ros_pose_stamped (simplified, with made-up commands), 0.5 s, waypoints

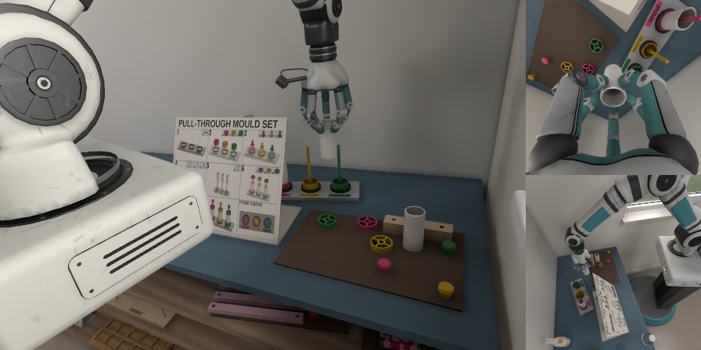R 641 73 242, 0 0 -100, 100 -2 0, 33, tips 0 -25 146, 24 -8 146, 15 20 146, -14 20 146, -23 -7 146. Base. Camera -2 -375 495, 61 67 -42, 68 -72 -13
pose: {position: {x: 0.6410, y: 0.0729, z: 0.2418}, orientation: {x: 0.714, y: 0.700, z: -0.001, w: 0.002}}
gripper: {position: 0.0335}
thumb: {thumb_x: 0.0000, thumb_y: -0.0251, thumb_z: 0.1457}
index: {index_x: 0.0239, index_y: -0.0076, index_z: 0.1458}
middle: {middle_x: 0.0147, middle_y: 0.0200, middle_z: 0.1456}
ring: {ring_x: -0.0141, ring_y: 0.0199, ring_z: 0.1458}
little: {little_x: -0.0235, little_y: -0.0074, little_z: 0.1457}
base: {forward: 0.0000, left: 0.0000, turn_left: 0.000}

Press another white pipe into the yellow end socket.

pose: {position: {x: 0.6913, y: 0.1693, z: 0.2672}, orientation: {x: 0.739, y: 0.674, z: 0.000, w: 0.002}}
gripper: {position: 0.0188}
thumb: {thumb_x: 0.0000, thumb_y: -0.0138, thumb_z: 0.1402}
index: {index_x: 0.0079, index_y: -0.0028, index_z: 0.1373}
middle: {middle_x: 0.0055, middle_y: 0.0072, middle_z: 0.1385}
ring: {ring_x: -0.0042, ring_y: 0.0064, ring_z: 0.1373}
little: {little_x: -0.0085, little_y: -0.0025, little_z: 0.1384}
